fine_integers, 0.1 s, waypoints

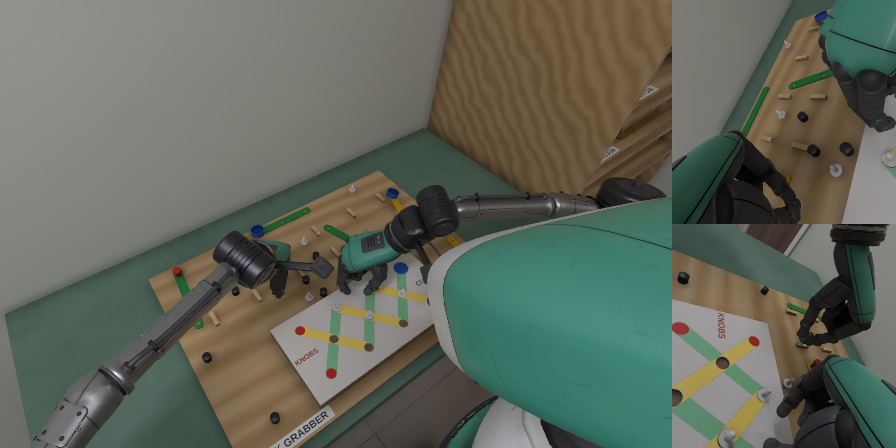R 428 -77 865, 2 3 -100, 58 82 4, 11, tips 15 28 124, 15 66 126, 7 43 73, -10 41 62, -22 40 57. L 507 41 875, -4 4 -100, -75 66 5, 0, tips 15 -38 124, 16 -54 126, 7 -45 63, -10 -42 56, -22 -42 51. Base. Camera 109 220 1502, 54 -41 -73, -59 -81 2
42761,-7685,86534,9496,29824,624,1099,1548,2844,12419,1534,6558,12566,672,4328,7285,-965,4064,6215,-2184,4009,5686,50663,4125,87510,12927,-28435,-803,0,1491,-3840,12409,1624,-5401,12574,677,-4460,6268,-1027,-4241,5579,-2195,-4177,5092,0,0,0

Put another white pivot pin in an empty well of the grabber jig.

48116,-7967,86514,9489,29805,772,1153,1547,2852,12420,1520,6544,12560,667,4345,7336,-965,4064,6415,-2109,3978,5764,44811,2142,87520,11259,-29035,-1279,0,1736,-5043,12003,1813,-4295,12097,677,-4457,6249,-1066,-4273,5548,-2083,-4012,5215,2,27,-1
